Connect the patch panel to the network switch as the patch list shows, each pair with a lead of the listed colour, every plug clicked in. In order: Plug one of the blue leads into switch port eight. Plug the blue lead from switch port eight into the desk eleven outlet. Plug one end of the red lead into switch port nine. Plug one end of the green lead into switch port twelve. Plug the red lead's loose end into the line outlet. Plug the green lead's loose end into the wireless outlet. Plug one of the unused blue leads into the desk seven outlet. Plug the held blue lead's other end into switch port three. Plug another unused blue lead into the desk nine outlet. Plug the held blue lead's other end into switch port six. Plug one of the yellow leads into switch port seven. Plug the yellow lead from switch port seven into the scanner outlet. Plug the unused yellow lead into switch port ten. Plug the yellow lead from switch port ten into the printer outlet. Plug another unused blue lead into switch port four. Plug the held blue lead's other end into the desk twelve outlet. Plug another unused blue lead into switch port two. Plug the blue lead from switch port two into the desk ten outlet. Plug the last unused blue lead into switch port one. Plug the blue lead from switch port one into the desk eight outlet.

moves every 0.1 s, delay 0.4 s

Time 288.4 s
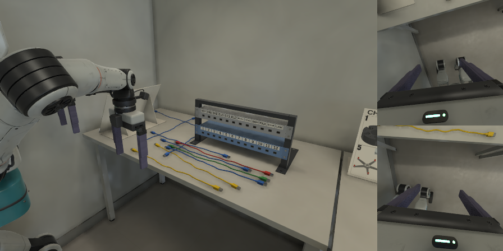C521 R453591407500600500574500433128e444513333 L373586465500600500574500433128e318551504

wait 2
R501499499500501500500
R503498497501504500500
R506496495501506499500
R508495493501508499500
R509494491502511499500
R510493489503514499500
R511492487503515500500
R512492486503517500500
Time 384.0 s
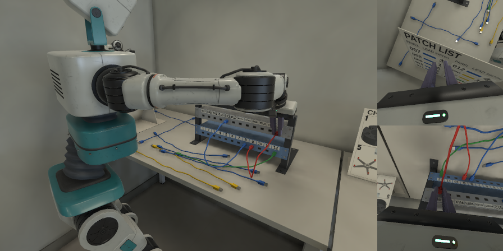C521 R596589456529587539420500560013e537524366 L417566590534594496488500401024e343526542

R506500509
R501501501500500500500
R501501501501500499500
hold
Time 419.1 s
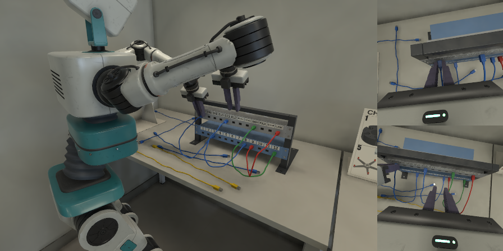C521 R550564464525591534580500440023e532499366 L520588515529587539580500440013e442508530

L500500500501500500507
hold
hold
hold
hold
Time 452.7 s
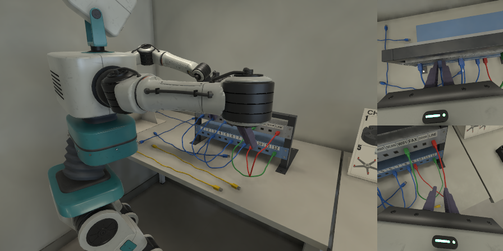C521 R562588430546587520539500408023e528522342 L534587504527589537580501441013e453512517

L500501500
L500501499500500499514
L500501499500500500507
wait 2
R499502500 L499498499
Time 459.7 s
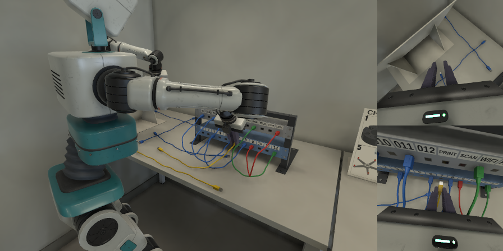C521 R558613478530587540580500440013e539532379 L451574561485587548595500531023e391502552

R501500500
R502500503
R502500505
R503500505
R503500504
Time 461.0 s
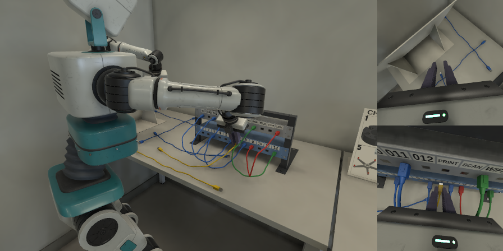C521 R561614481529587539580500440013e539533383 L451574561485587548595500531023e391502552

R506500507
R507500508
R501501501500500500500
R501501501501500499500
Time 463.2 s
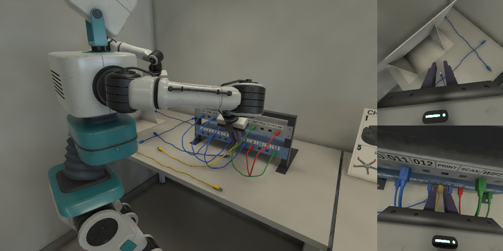C521 R562611482530587540580500440020e539532383 L451574561484587548595500531023e391502552

R468464484499493500500
R452482480499489500500e496488477
R442494484500485500500
R438500492500482501503
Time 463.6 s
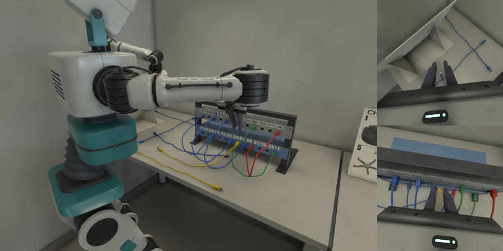C521 R560589481530586540580500440020e539523379 L451574561484587548595500531023e391502552

R437503504499480501500
R437505513499479501500
R438506520500478501500
R439507523500477501500
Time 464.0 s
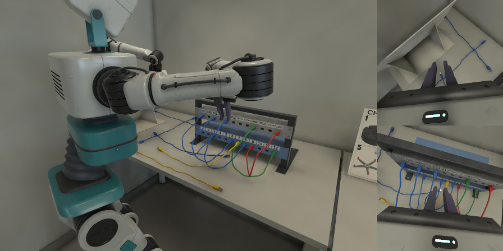C521 R541578474524586545588499453020e538518370 L451574561484587548595500531023e391503552

R440507523500477501500e500498540
R441508523500477501500
R443514521500477500500
R446523520500478500500
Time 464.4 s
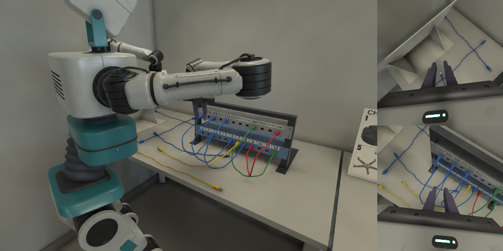C521 R513579479509586549599500483023e539518377 L451574561484587548595500531023e391503552

R454534519500480501500
R463544516501481501500
R472550512501483500500
R479551509501486500500
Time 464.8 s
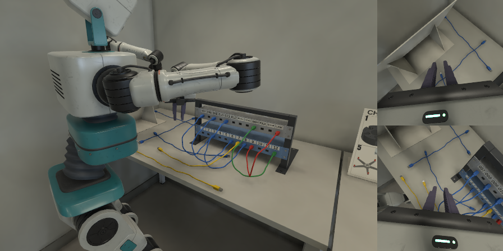C521 R487584489491587549598500518023e538519396 L451574561484587548595500531023e391502552

R485542507500490500500
R491530505500494500500
R496516502
hold
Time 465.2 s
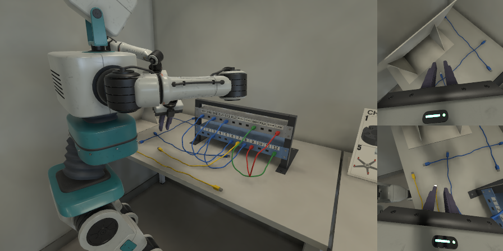C521 R470602496477587544589500546023e534530411 L451574561484587548595500531023e391502552

hold
hold
hold
hold
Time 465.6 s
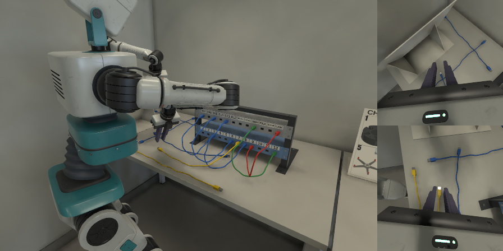C521 R465616498473587541583500555023e531538416 L451574561485587548595500531023e391502552

R501508500500498500500
R502517499500496500500
R501523498500495500500e499507500
R501525497500495500500e498501504
R501522498e498501504
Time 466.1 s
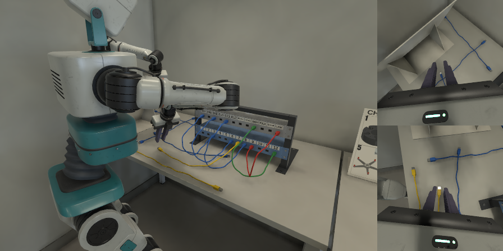C521 R465616498473587542583500555023e531539416 L451574561485587548595500531023e391502552

R501517500500499500500
R500510500
hold
hold
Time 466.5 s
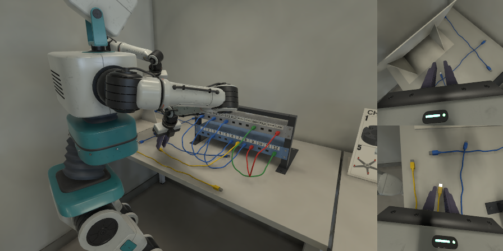C521 R466626497470587539579500561023e531541416 L451574561485587548595500531023e391502552

R500500500500500500477
hold
hold
hold
hold
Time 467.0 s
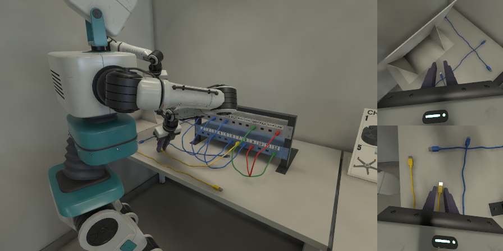C521 R466630497469587539579500561023e530542417 L451574561485587548595500531023e391502552

hold
R500485499
R501469499
R501453499
R501443498500502500500
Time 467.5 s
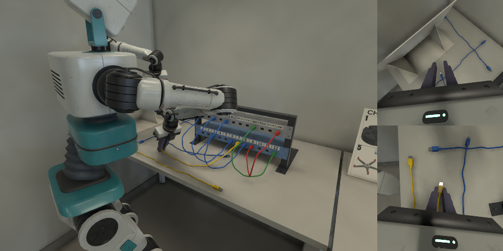C521 R466630497469587539579500561013e530542417 L451574561485587548595500531023e391502552

R506440495500506500500
R513442490500511501500
R524449481499515501500e509466468
R534459473499518500500
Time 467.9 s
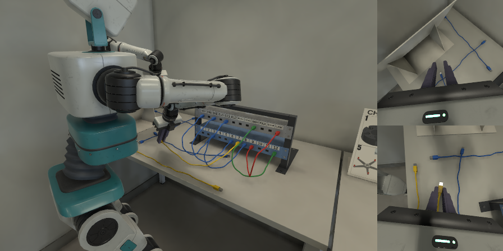C521 R466614497470587540579500561013e532535415 L451574561484587548595500531023e391502552

R543471468500520500500
R549481465500522500500
R552486464499523500500
R554489463499524500500e497497441
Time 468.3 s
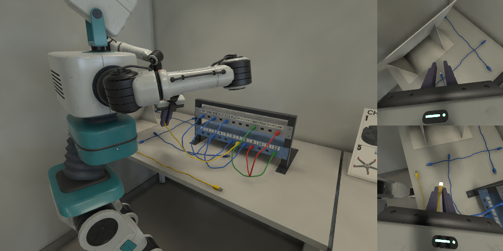C521 R474590491478587545589500545013e536519406 L451574561485587548595500531023e391502552

R555493464499525500500e493498444
R556496465499525500500
R558497467499524500500
R560498470499524500500
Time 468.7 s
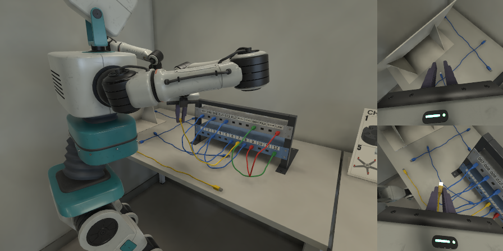C521 R495581475494586550599500513013e538514381 L451574561485587548595500531023e391502552

R563499479499523500500
R564500490500521499500
R561503507500518499500e505498514
R557508522500516499500e511493531
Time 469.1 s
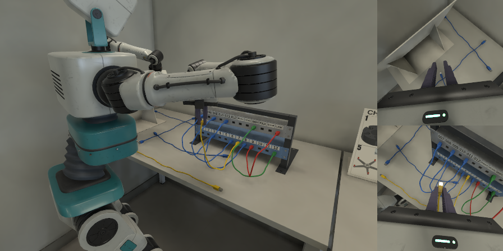C521 R520578460511587549597501476013e534516357 L451574561485587548595500531023e391503552

R550517530500512499500e513499538
R541524531500508499500e512507539
R530522527e508506531
R519516522
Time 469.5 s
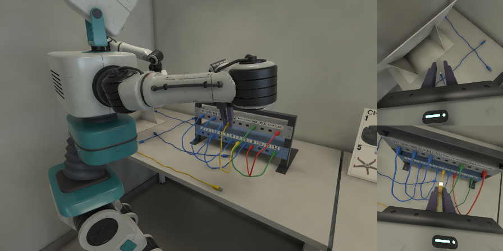C521 R547579459525587543586501448013e533517353 L451574561485587548595500531023e391502552

R510507513
R503502505
hold
hold
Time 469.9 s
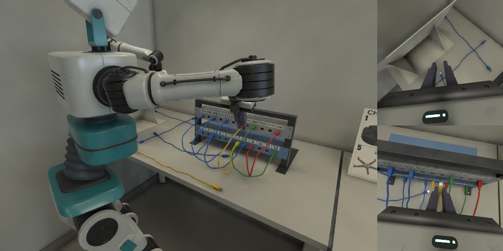C521 R564588471530587540580500440013e537518369 L451574561484587548595500531023e391502552

hold
hold
hold
hold
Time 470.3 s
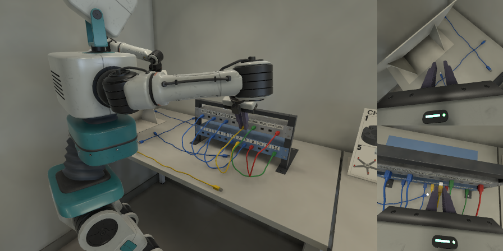C521 R565589473530587540580500440013e538519372 L451574561485587548595500531023e391503552

R501500501
R502500502
R503500503
R503500504
R503500505
R503500505
